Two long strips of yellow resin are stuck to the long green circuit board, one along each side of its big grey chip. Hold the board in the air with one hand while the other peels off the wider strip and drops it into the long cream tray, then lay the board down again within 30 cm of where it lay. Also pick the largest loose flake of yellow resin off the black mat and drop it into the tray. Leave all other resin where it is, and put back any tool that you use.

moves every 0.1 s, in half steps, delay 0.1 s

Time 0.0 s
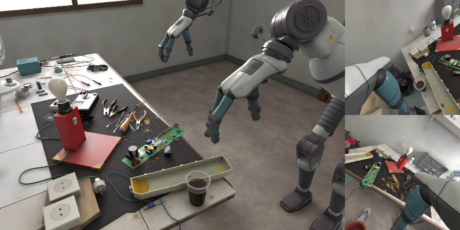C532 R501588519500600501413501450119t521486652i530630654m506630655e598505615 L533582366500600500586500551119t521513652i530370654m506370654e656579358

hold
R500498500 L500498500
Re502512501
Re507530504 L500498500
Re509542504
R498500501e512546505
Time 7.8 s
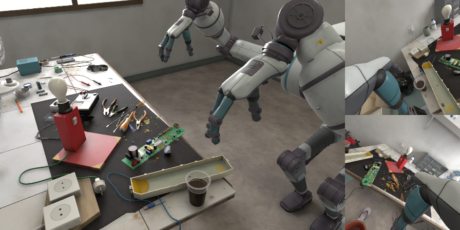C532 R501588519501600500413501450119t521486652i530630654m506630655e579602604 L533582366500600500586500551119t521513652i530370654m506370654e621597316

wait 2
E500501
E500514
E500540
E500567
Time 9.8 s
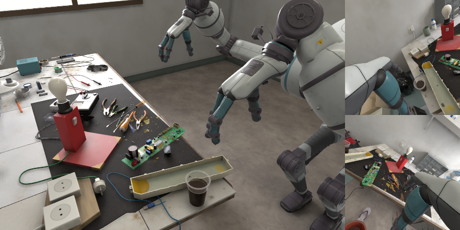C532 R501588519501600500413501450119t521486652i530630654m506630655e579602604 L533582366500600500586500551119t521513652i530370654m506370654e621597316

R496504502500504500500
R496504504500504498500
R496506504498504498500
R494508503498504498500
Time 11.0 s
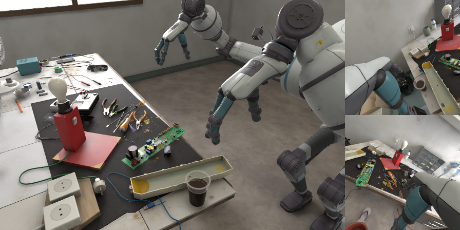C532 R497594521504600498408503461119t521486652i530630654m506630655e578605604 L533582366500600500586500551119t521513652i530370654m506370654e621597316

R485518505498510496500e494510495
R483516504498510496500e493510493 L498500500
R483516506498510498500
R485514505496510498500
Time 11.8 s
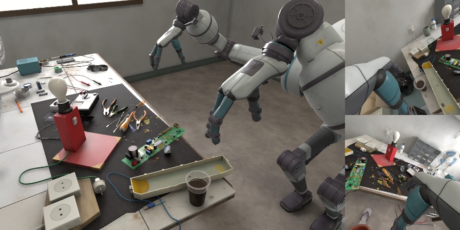C532 R490600523509599494404507474119t521486652i530630654m506630655e576609602 L533582366500600500586500551119t521513652i530370654m506370654e621597316

R484520500498512498500e494510495
R480520500498510498500e494510495
R480520498498510496500e491510493
R480520498498512496500e487510491
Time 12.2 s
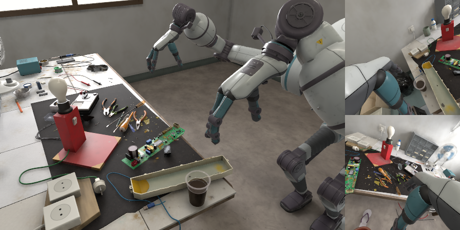C532 R487604523510599492402509482119t521486652i530630654m506630655e574610601 L533582366500600500586500551119t521513652i530370654m506370654e621597316

R480518496500512498500e485510488
R481520494500512498500e485510488
R479518492498510498500e485506488
R479520492498510498500e485506488
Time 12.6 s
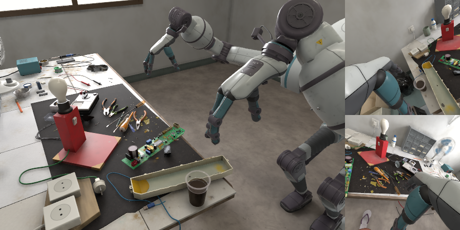C532 R482608522512599490401511490119t521486652i530630654m506630655e571612599 L533582366500600500586500551119t521513652i530370654m506370654e621597316

R479518492500512498500e485504488
R479518490500512500500e489504491
R479516490500510500500e489502491
R481516490500510498500e483500486
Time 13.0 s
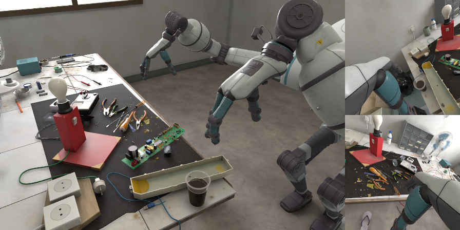C532 R478613520513598489401513498119t521486652i530630654m506630655e568613597 L533582366500600500586500551119t521513652i530370654m506370654e621597316

R479514490502510498500e485500488
R479514488502510500500e483498486
R479512488502510500500e485494488
R481510490502512502500e489494491
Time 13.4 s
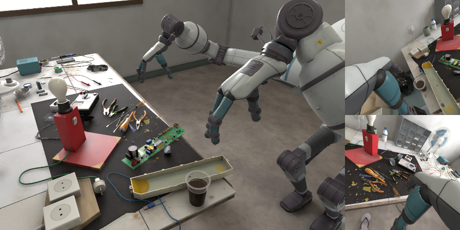C532 R474616518513598489401514506119t521486652i530630654m506630655e565613594 L533582366500600500586500551119t521513652i530370654m506370654e621597316

R481508490502512502500e489494491
R481508490502510502500e489492491
R481508490502510500500e483492486
R481506490504510502500e483488486
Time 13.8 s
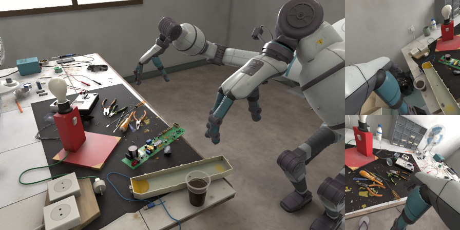C532 R469618516512599489402513514119t521486652i530630654m506630655e562612591 L533582366500600500586500551119t521513652i530370654m506370654e621597316

R481504488504510502500e487492489
R481502490504508502500e487486489
R483502492504508502500e487488489
R483502494504510504500e487488489
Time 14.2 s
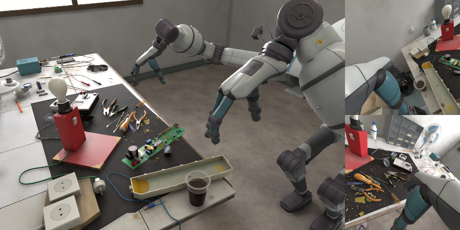C532 R465619514510599491403512521119t521486652i530630654m506630655e559610588 L533582366500600500586500551119t521513652i530370654m506370654e621597316

R483500492504510504500e493488493
R484498494504510504500e491486491
R486496497504508504500e491486491
R486498497504508502500e491486491
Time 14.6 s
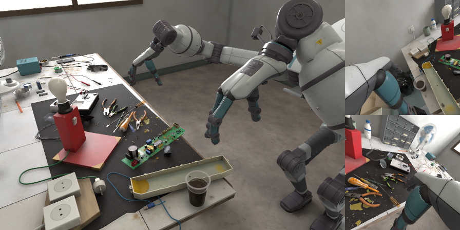C532 R462619513507599493405509529119t521486652i530630654m506630655e556607586 L533582366500600500586500551119t521513652i530370654m506370654e621597316

R484498496504508502500e491486491
R486496497504508504500e491486491
R488494499504508504500e493486493
R488494501504508504500e495486493
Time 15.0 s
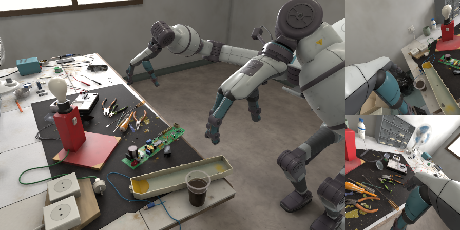C532 R458618512505600495406506534119t521486652i530630654m506630655e554604584 L533582366500600500586500551119t521513652i530370654m506370654e621597316

R488494501504506504500e496486496
R490494501504506504500e498486498
R492494503504506504500e498488498
R490494501504506504500e498488498
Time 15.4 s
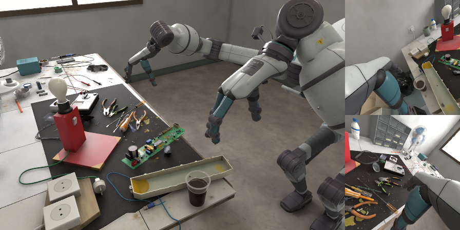C532 R456617512501600498408502539119t521486652i530630654m506630655e553601583 L533582366500600500586500551119t521513652i530370654m506370654e621597316

R492494501504506504500e496490496
R492494503502506502500e496492496
R492494503502504502500e498490498
R494494501502504502500e498490498
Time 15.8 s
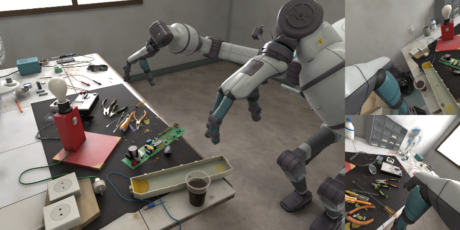C532 R454616513499600500410499543119t521486652i530630654m506630655e553599582 L533582366500600500586500551119t521513652i530370654m506370654e621597316

R496496502502504502500e498494498
R496496502502504502500e498494498
R496496502502502502500e498494498
R496496502502502502500
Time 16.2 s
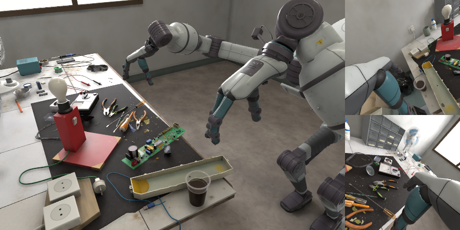C532 R453615514497600501411497546119t521486652i530630654m506630655e552597582 L533582366500600500586500551119t521513652i530370654m506370654e621597316

hold
hold
hold
hold
R500508500t500502501i500498501m500497500 L480510514500510498500t500498501i500502501m500503500e506482497
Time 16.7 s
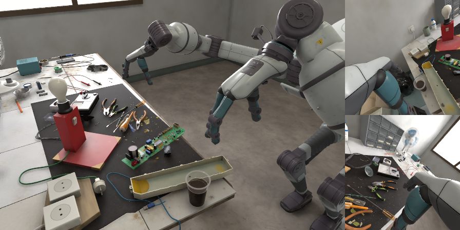C532 R452614514496600502412496547119t521486652i530630654m506630655e552597581 L533582366500600500586500551119t521513652i530370654m506370654e621597316

R500520500t500506501i500494501m500494500 L459522528502520498500t500494501i500506501m500506500e508466497
R498532502t500509501i500491501m500491500 L437532542504528500500t500491501i500509501m500509500e508456499
R498538502t500510501i500490500m500490500 L425538548506534501500t500490501i500510500m500510500e491476509
R500538500t500510500i500490500m500489500 L418540552506538501500t500490500i500510500m500511500e469504523
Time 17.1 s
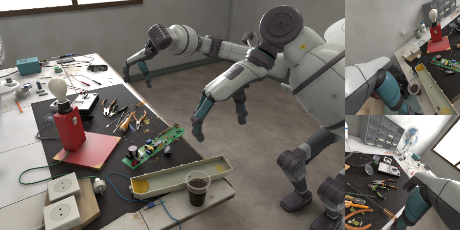C532 R452619514496600502412496547108t522494653i530621655m506623654e553598582 L523587372501600501593498537107t522506653i530379655m506377654e622591316

R500540498t500510500i500490500m500489500 L418544554506538501500t500490500i500510500m500511500e458522532
R498538500t500511500i500490500m500489500 L418542556506538501500t500489500i500510500m500511500
R500536500t500511500i500490500m500489500 L420540556508538503500t500489500i500510500m500511500
R500534502t500511500i500490500m500489500 L418542556508538503500t500489500i500510500m500511500
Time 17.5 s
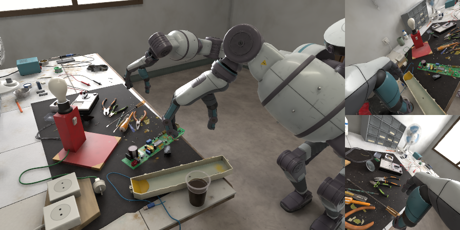C532 R452627514496600502412496547081t522507653i530608655m506609654e554599583 L506595384504600504599496509081t522493653i530392655m506391654e614593323

R500530500t500510500i500489500m500489500 L416544554506538501500t500490500i500511500m500511500
R500520500t500510500i500489500m500489500 L416544556506538501500t500491500i500505500m500505500
R500512500t500509500i500489500m500489500 L418542556506538503500t500498500i500505500m500505500e445516565
R500506500t500508500i500495500m500495500 L418542554506538503500t500498500i500503500m500503500
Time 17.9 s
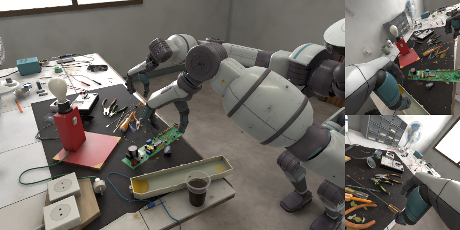C532 R452632514496600502412496547055t522520653i530594655m506595655e555601584 L489605395506600507598496481058t522481653i530402655m506402655e602599335

Rt500502500i500496500m500496500 L416540554506538503500t500501500i500501500m500501500
Rt500503500 L416542556506538501500t500492499i500505499m500502499
Rt500501500i500497500 L418542556506536501500t500499500i500501500m500501500e445486603
Rt500508499i500494499m500497499 L426542551504532502500t500498500i500502500e456468598
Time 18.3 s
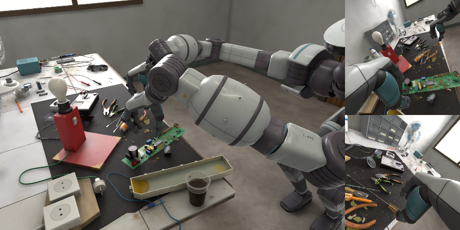C532 R452633514496600502412496547044t522525653i530589655m506589654e555601584 L471613407509599510589496455051t522478653i530407654m506405654e590601353

Rt500501500i500501500m500501500 L435540544504528502500t500501500i500499500e463460601
Ri500502500m500501500 L448544535502524502500e468464599
L463554524502516502500e481484570
Rt500499500 L479558512502508502500e491502531
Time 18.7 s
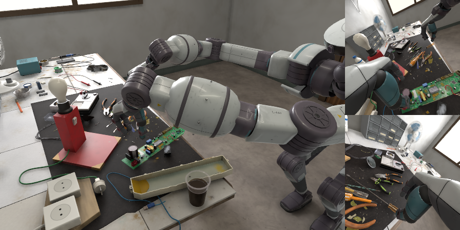C532 R452633514496600502412496547041t521527653i530588655m506589654e555601584 L459623415511599510578498438051t522478653i530406654m506406654e581593375

L492548501e500510500
L498532500e503508488
L500514500
hold
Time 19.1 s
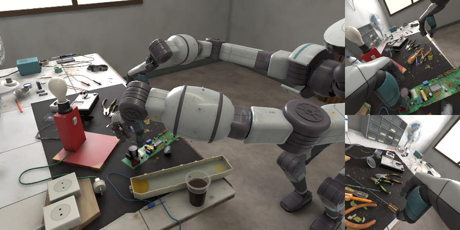C532 R452633514496600502412496547042t521527653i530589655m506589654e555601585 L457632416510599510577499436052t522478653i530406654m506406654e580594379

hold
R500500500 L500500500
hold
R500504500 L500504500
R500514502 L498514496
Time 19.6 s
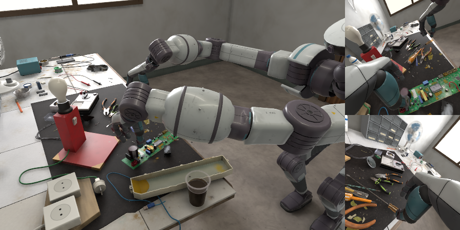C532 R452633514496600502412496547042t521527653i530589655m506589654e555601584 L457632416510599510577499436052t522478653i530406654m506406654e580594379

R502524504 L497526494500498500500e503506490
R502534504 L496536496e503508488
R500538504 L498540496e503514488
R500540502 L500536500
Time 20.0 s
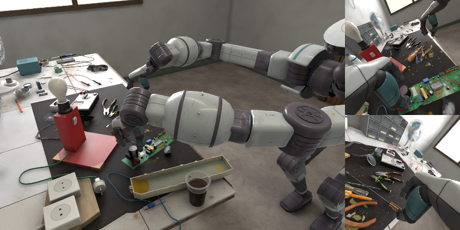C532 R452637515496600502412496547042t521527653i530589655m506589654e555602585 L457636415510599510578499437052t522478653i530406654m506406654e580596377

R500540502 L500528500
R500534500 L500522500
R502526502 L500514500
R502520500 L500506500
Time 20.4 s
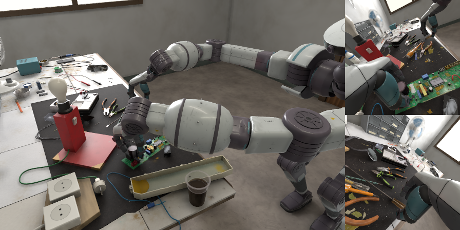C532 R452645515496600502412496547042t521527653i530589655m506589654e556604586 L457643415510599510578499437052t522478653i530406654m506406654e580599376

R500514500
R498514500502500500500 L500502500
hold
hold
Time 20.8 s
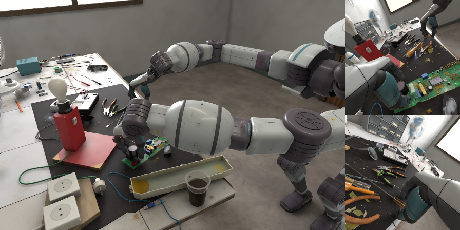C532 R452647515496600501412496547041t521527653i530589655m506589654e556604586 L457643415510599510578499437052t522478653i530406654m506406654e580599376

L498502502
Rt500498501
hold
L496504502
hold
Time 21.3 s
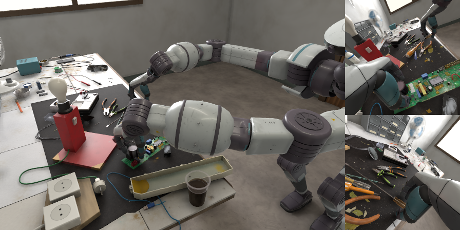C532 R452647515497600502412496547041t521528653i530589655m506589654e556604586 L457643415510599510578499437052t522478653i530406654m506406654e580600376

hold
hold
R500512502t500497500 L498504500
R500508502e502494502
hold
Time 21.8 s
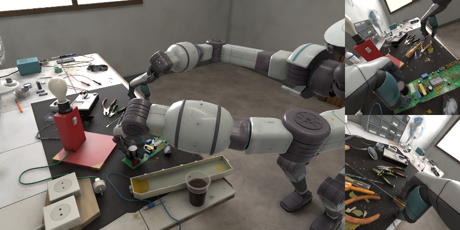C532 R452647515497600502412496547042t522527653i530589655m506589654e556604586 L457644415510599510578499437052t522478653i530406654m506406654e580600376

Lt499500500
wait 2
Rt500502500i500496500m500497500 Lt500496500i500503500m500503500
Rt500504500i500495500m500495500 Lt500495500i500504500m500505500
Ri500495500 Li500504500m500505500
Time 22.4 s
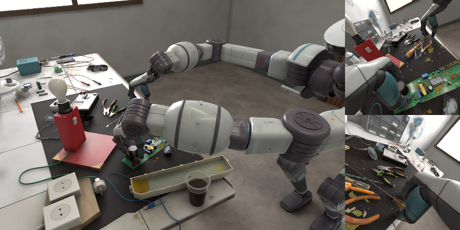C532 R452647515496600502412496547041t522527653i530588655m506589654e556603586 L457644415510599510578499437051t521478653i530407654m506406654e580600376

Rt500504500i500495500m500495500 Lt500495500i500504500m500505500
Rt500505500i500495500m500495500 Li500504500m500505500
Ri500495500m500495500 Lt500495500i500504500m500505500
Rt500506500i500495500m500495500 Lt500495500i500504500m500505500
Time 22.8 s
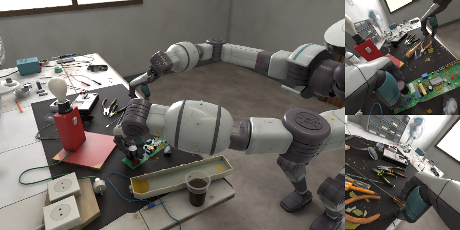C532 R452646515496600502412496547033t522528653i530581655m506582654e556603586 L457644415510599510578499437042t521475653i530412654m506413654e580600376

Rt500506500i500495500m500495500 Lt500495500i500504500m500505500
Rt500507500i500494500m500495500 Lt501494500i500504500m500505500
Rt500507500i500494500m500495500 Lt501494500i500504500m499500500
Rt500508499i500494500m500495500 Lt501499500i500504501m500499500
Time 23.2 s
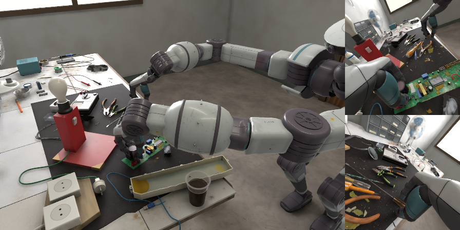C532 R452646515496600502412496547024t522531654i530575655m506576654e556603586 L457644415510599510578499437034t520472654i530417654m506418655e580599376

Rt500509499i500500499m500495500 Lt501496499i501500500m500502499
Rt500508499m500495500 Lt502485497i500507498m500507498
Rt500503499i500502500m500495500 Lt503472493i500514495m500510497
Rt500508498i500497499m500498499 Lt505464489i499520493m500512496
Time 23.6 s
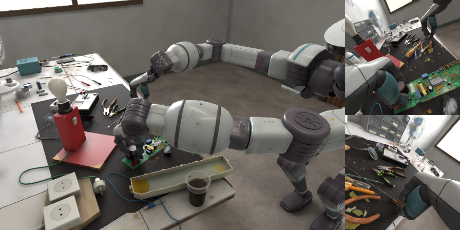C532 R452646515496600502412496547015t521536654i530573654m506570655e556603586 L457644415510599510578499437033t520472653i530419655m506418655e580599376

Rt501520494i500488496m500495497 Lt504469490
Rt503531489i500482493m500492495 Lt504468490i499519494m501512496
Rt504534487i499481492m501490494
hold
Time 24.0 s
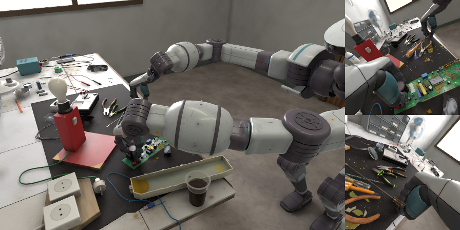C532 R452647515496600502412496547011t521539653i530571654m506569654e556603586 L457644415510599510578499437026t520467653i530421654m505420654e580600376

Li500519493
Lt504474493i500515495m500509497
Rt504532488 Lt503478494i500513496m500508497
Li499513496
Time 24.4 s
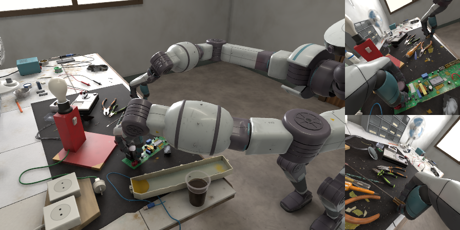C532 R452647515496600502412496547010t521540653i529571654m506569654e556603586 L457644415510599510578499437026t520467653i530421654m506421654e580600376

R498500502 L498492500
R498488502 L496472500502500496500
R500468500 L496448496507498493500t503474492i499515495m501509496
R502446500 L501430490509496493500t504471491i499518494m501510496
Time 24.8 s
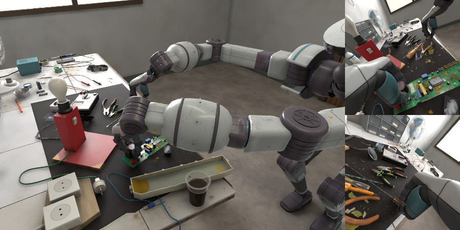C532 R452645515496600502412496547010t521540653i529571654m506569654e556603586 L456640415511599512578498437026t520467653i530421654m506421654e580598378

R503424492502498502500 L505430468509492493500t503473491i499517494
R500408478506494503500 L510448445507486495500t503472491i500518494
R498406458514486503500e471476469 L512472427505482494500t504468489i500520493m500511496
R498414438521480506500 L515488415502480496500e529496413
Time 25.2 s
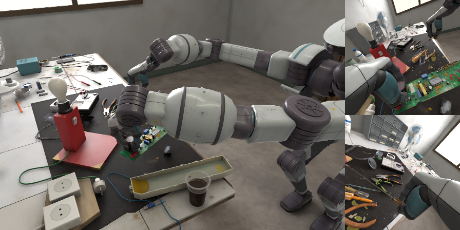C532 R452629512495600505410493544010t521540653i529571654m506569654e554601584 L458628407514597518582498443025t520467653i530421654m506421654e580592380

R500424426523476508500 L514496419502480498500e535498413
R500432422525472509500 L516496419502480500500e537500415
R500440420525472509500 L516502419502480500500e534506423
R498444419525472509500e463486446 L513504415502480500500e535502429
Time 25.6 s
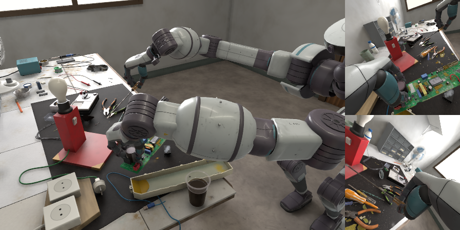C532 R451613498487597520405482524010t521540653i529571654m506569654e547595575 L461627390512597521590498456025t520466653i531421654m505421654e586592362

R500446420525472509500e465488446 L515502417502480498500
R502446420525472509500e468480444 L516498419500480498500
R506448420525474509500e473472449 L516498427500482500500
R508450420525474509500 L513500437500484500500
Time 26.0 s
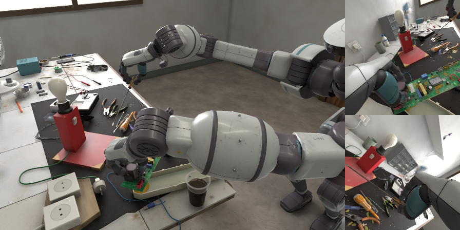C532 R451601481476591534403474500010t521540653i529571654m506569654e539591563 L464627373509597522595498470025t520466653i531421654m505421654e593592348

R508454420525472509500 L509502451500488500500t503469490
R508458420523472508500 L506500466500490500500
R512460421523472508500 L504498480
R514460421525472509500e485472454
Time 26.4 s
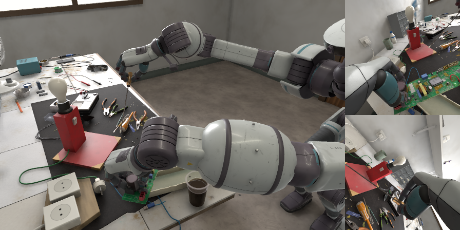C532 R452591464463582544407471476010t521540653i529571654m506569654e534586552 L465628364507597523598498478025t520466653i531421654m505421654e598592341

R514460421525472509500e488470461
R516464421523472508500e490472459
R516466423523472508500e490476459
R518468421525472509500e492476461
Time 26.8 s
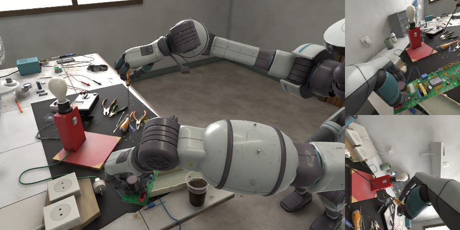C532 R455582448448570549417472453010t521540653i529571654m506569654e532580543 L466628363507597523598498478025t520466653i531421654m505421654e598592341

R518468421525472511500e489486455 L500498498
R520468422523472510500e485504452
R520470424523472508500
R520472424525472509500
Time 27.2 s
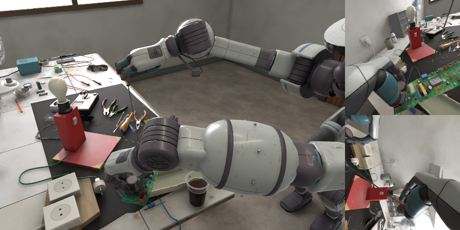C532 R458575431434557549430477432010t521540653i529571654m506569654e529577533 L466628363507597523598498478025t520466653i531421654m505421654e598592341

R520470424525472509500
R522470424525472509500e493492455
R520470424523472508500e491500449
R518472423523472508500 L500500502
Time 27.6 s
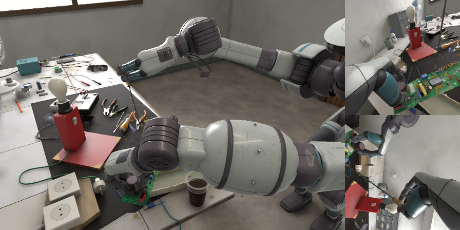C532 R462568414422544544447488416010t521540653i529571654m506569654e527575523 L466627362507597523598498478025t520466653i531421654m505421654e598592341

R518476423525472509500
R520480424525472509500
R519500438519476508500
R512530461512484505500e497506488
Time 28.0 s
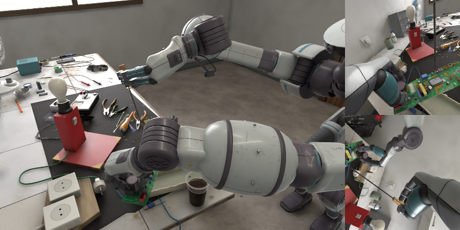C532 R465563398412532534465502406010t521540653i529571654m506569654e527573513 L466628363507597523598498478025t520466653i531421654m505421654e598592341

R504548482506492503500e496514502
R501544494e497514508
R500530498e498512504
Re498508500
